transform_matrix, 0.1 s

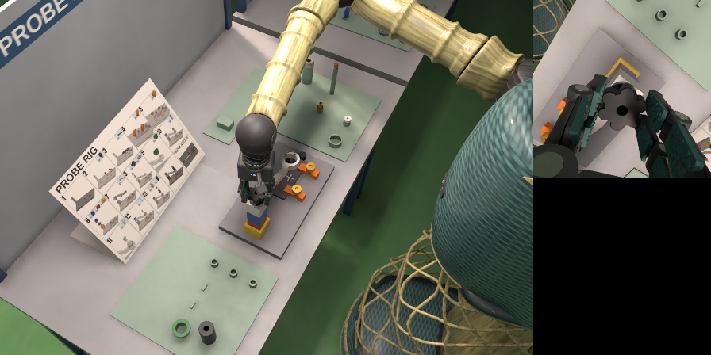R 622 87 207, 0 0 -100, 98 18 0, 44. Base. Camera 401 727 1281, 16 -53 -83, -95 -31 1
matrix: -0.183 0.983 -0.001 0.622 0.983 0.183 0.002 0.087 0.002 0.000 -1.000 0.207; gripper: 0.044
base: 0.000 0.000 0.000

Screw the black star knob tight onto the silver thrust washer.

matrix: -0.185 0.983 -0.007 0.622 0.983 0.185 -0.001 0.087 0.000 -0.007 -1.000 0.206; gripper: 0.058
